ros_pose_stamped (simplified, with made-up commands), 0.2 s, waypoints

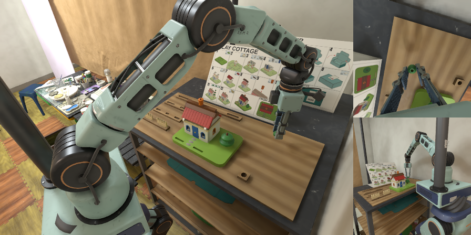R 643 -14 79, 1 0 -100, -62 -79 -1, 26. Base. Camera 113 -353 598, 30 74 -61, 89 -45 -11
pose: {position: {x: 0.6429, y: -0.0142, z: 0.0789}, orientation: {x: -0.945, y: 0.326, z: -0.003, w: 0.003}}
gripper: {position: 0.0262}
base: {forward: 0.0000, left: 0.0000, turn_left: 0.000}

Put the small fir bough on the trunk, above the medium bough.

pose: {position: {x: 0.6059, y: 0.0040, z: 0.1069}, orientation: {x: -0.945, y: 0.327, z: 0.000, w: 0.002}}
gripper: {position: 0.0000}
